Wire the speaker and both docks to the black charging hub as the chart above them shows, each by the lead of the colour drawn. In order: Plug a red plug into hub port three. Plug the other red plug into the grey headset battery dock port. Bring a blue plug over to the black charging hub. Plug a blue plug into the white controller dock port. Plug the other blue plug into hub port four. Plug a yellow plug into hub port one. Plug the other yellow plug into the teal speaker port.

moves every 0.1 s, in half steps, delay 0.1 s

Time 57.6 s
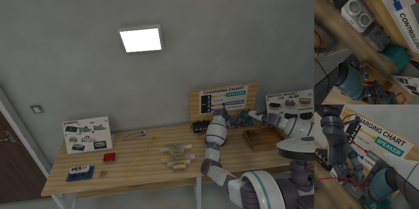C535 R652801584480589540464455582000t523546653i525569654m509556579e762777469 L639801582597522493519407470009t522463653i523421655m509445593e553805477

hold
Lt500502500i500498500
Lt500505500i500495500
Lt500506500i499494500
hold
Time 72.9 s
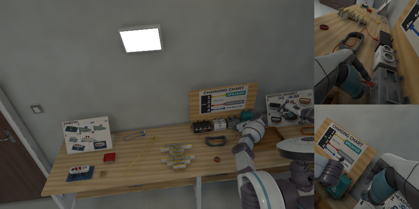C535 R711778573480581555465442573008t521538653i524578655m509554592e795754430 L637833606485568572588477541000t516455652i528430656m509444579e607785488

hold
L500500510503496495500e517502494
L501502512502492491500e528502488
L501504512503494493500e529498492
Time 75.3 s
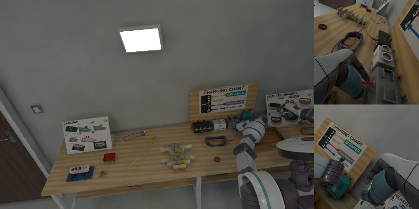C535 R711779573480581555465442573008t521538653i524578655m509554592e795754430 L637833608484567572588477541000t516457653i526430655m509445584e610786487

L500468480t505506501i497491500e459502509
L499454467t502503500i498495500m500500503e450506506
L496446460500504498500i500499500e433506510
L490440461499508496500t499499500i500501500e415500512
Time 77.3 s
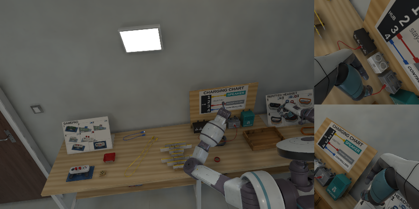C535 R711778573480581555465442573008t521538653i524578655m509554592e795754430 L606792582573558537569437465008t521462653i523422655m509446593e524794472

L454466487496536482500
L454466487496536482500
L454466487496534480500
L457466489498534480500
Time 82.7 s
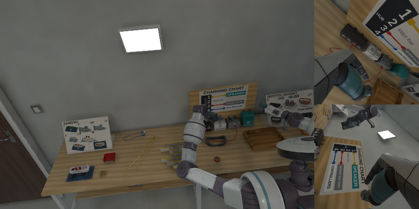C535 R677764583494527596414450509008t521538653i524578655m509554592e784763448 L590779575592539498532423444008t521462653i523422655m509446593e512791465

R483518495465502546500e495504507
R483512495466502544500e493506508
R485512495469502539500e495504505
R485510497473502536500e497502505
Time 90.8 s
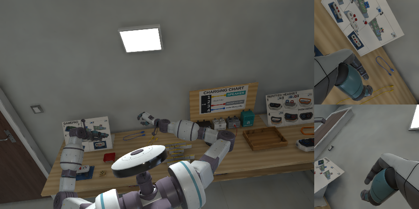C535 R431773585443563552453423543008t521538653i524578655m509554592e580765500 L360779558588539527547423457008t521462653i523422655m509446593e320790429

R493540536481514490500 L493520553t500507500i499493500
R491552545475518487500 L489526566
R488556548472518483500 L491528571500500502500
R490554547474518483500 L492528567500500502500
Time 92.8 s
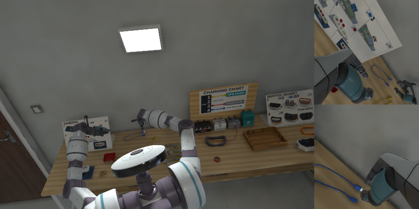C535 R425823625500600499477501597009t521537653i524578655m509554592e519754526 L356787580588540526548423457018t521469653i522415655m509446593e330785445

hold
hold
R498500502
hold
R500500502
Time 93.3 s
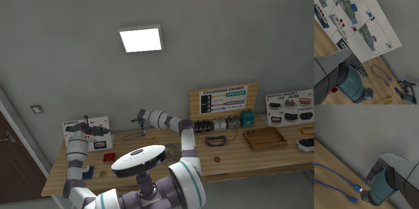C535 R425823625500600500477500597009t521537653i524578655m509554592e519754526 L356787580588540526548423457018t521469653i522415655m509446593e330786445

hold
hold
hold
R499516506504500501500t500499500i499501500
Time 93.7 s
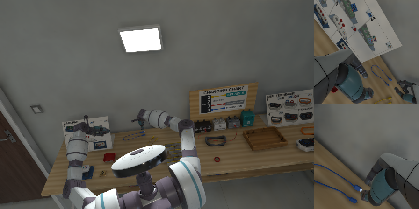C535 R425823625500600500477500597009t521537653i524578655m509554592e519755526 L356787580588540526548423457018t521469653i522415655m509446593e330786445

R499534515511498504500
R498552519513496503500i500501500e499526496
R496558521515496503500e495526495
R495546515511498504500
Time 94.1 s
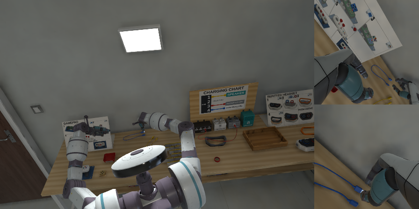C535 R425831629499600507475493597010t521536653i523579655m509554592e518758525 L356787580588540526548423457018t521469653i522415655m509446593e330786445

R499530506
R500514502
hold
hold
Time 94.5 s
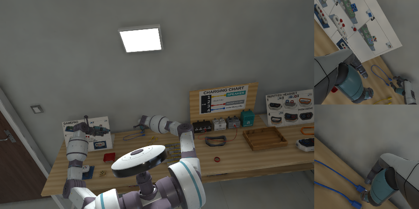C535 R424836631497599510475489596010t521536653i523579655m509554593e517762524 L356787580588540526548423457018t521469653i522415655m509446593e330785445

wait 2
R500502500500502500500
R500504502500504500500
R498506502502506500500
R500506502502506500500
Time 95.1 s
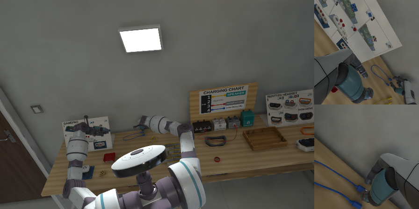C535 R424837631497599510476489597010t521536653i523579655m509554593e517762524 L356787580588540526548423457018t521469653i522415655m509446593e330785445

R500508502500504500500
R500508502
R500510500
R502510500
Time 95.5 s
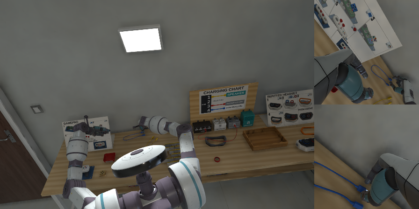C535 R424838631497599511479489597010t521536653i523579655m509554593e516763524 L356787580588540526548423457018t521469653i522415655m509446593e330785445

R502510500
R500508500
R500510500
R500500500
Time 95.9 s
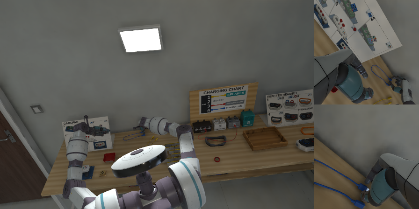C535 R424840631498599511479489597010t521536653i524579655m509554593e515764524 L356787580588540526548423457018t521469653i522415655m509446593e330785445

hold
hold
hold
hold
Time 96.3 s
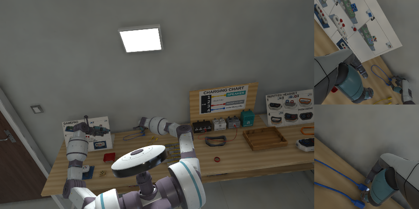C535 R424840631498599511479489597010t521536653i523579655m509554593e515764524 L356787580588540526548423457018t521469653i522415655m509446593e330785445

hold
R500498498500506500500
R499498496500510500500
R497500495
R499502496500502498500
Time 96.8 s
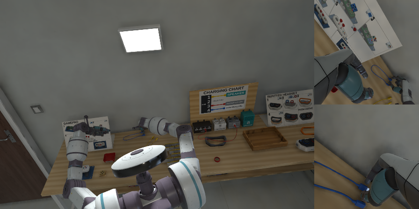C535 R424840631498599511483489598010t521536653i523579655m509554593e515764524 L356787580588540526548423457018t521469653i522415655m509446593e330785445

hold
R500500500
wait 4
R500500498
hold
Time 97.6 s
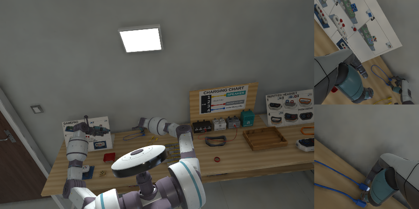C535 R424840630499599511483489598010t521536653i524579655m509554593e515764524 L356787580588540526548423457018t521469653i522415655m509446593e330785445

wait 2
Rt500503500i500498500
Rt500504500i500496500
Rt500504500
Rt500504500i500496500
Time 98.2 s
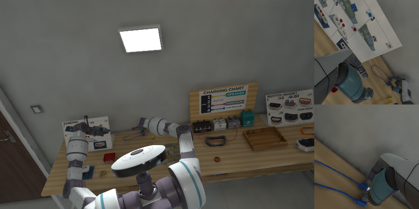C535 R424840630499599511483489598007t521538653i524578655m509554592e515764524 L356787580588540526548423457018t521469653i522415655m509446593e330785445

Rt500503500i500496500
Rt500503500i500496500
Rt500504500i501496500
Ri501496500
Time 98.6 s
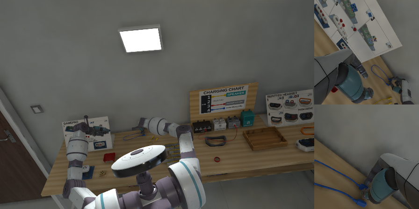C535 R424840630499599511483489598000t521543653i524572655m509554592e515764524 L356787580588540526548423457018t521469653i522415655m509446593e330785445

Rt500499500i500499500
Rt500504498i500495498m500500499
Rt501510497i501491497m500500496
Rt501514496i502488496
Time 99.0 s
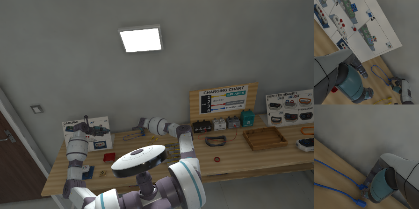C535 R424840630499599511483489598000t521543653i524570655m509554592e515764524 L356787580588540526548423457018t521469653i522415655m509446593e330785445

Rm500500496
Rt502513496i502488496m500500496
Rm500500496
Rm500500496
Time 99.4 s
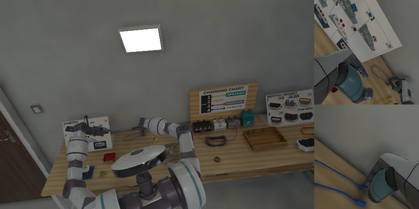C535 R424840630499599511483489598000t521545653i524569654m509555587e515764524 L356787580588540526548423457018t521469653i522415655m509446593e330785445

Rm500500496
R500496500 L509504506502502502500t500502500i500498500
R500488500m500500496 L524512517507506503500
R500476500 L544522534511512506500
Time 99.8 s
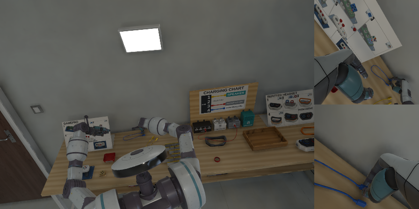C535 R424840630499599511483489598000t521545653i525569654m509555582e515764524 L357788580588540526548424456019t521469653i522415655m509446593e330786445

R502462500 L563528548516516509500
R500452498502500502500m500501498 L573532556518518508500
R497448497507500503500e523476501 L578536557518520508500
R492454491516498507500e531482502 L577536555519520510500
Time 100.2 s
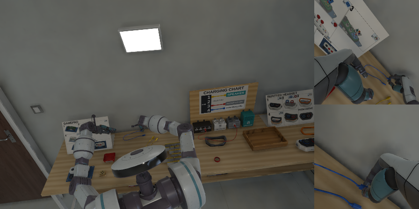C535 R424832630498599512484488598000t521545653i525569654m509555579e517761524 L369793590588542520545432443021t521470653i523413655m509446593e338787452

R491468486525496511500 L575536556521518510500
R490482480529496512500 L576534558521518510500
R488486480532496514500 L578534557521518510500
R486486481532496516500 L569532557518514508500
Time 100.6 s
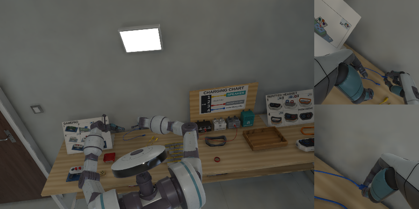C535 R422825628492596527483472594000t521545653i525569654m509556578e526761524 L385802601588546512540444428021t521471653i523413655m509446593e351787462

R488488480532496516500e534536485 L557532555511508506500
R486486481533494513500e529538484 L541520549507504505500
R486486481533494513500e523544483 L526512535
R485490479534496515500e519552482 L513510522
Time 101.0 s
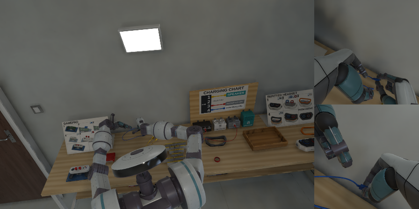C535 R419820625481585549484448584000t521545653i525569654m509556578e533768521 L398807613587549509535452419021t521471653i523413655m509446593e365781472

R486486483534496515500e512552481
R484488483534496515500e508552480
R484488483534496515500e502550481
R486492481534496515500e498552480
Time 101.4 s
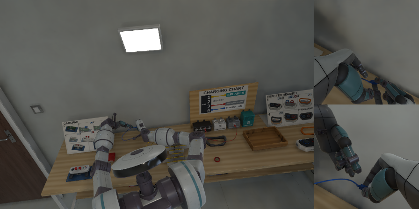C535 R415816621471569566488429569000t521545653i525569654m509556578e536778517 L399809616586550509536453419021t521471653i523413655m509446593e368779474

R486490484536496515500e494548481
R489492486532496514500
R489496488525496511500
R492496491516498507500
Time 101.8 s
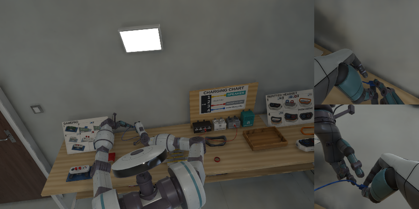C535 R412813618462548579494414550000t521545653i525569654m509556578e536787513 L399809616586550510536453419021t521471653i523413655m509446593e368779474

hold
hold
hold
hold
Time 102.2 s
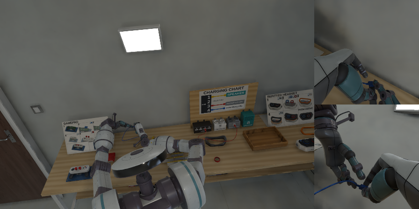C535 R411812617460542582497410544000t521545653i525569654m509556578e535789513 L399809616586550510536453419021t521471653i523413655m509446593e368779474

hold
L505504503504502499500t500496500i500504500
L511508506508504498500t501494499i501506499m500500499
L516512507508504498500t500498500i500502500m499500500
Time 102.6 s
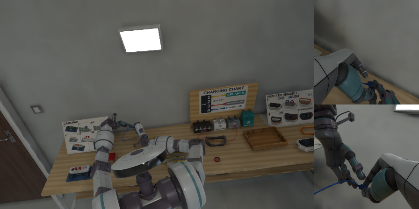C535 R411812617460542582497410544000t521545653i525569654m509556578e535789513 L400809616586549510535455418018t521469653i523415655m509446593e368780474

Rt503513496 L518512506506502499500t500498500i500503500
L515510503t501493499i501507499m500500498
L511506502t500499500i500502500m501500500
Lt500501500i500498500
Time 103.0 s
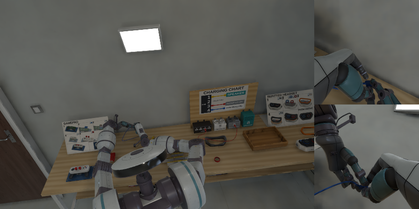C535 R411813617460542582497410544000t521545653i525569654m509556578e535789512 L403811617587548510533457416010t522463653i524421654m508446592e371781474

Lm500500502
hold
L500500500500502500500
Lt500501500
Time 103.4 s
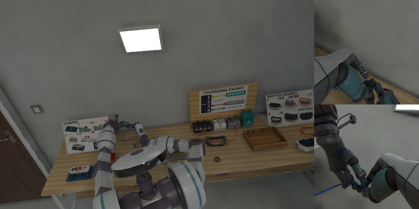C535 R411812617460542582497410544000t521545653i525569654m509556578e535789512 L404812618587548510533457416014t522466653i523417655m509446593e371781474

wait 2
Lt500499500i500501500
Lt500496500i500504500
hold
Lt500496500i500504500
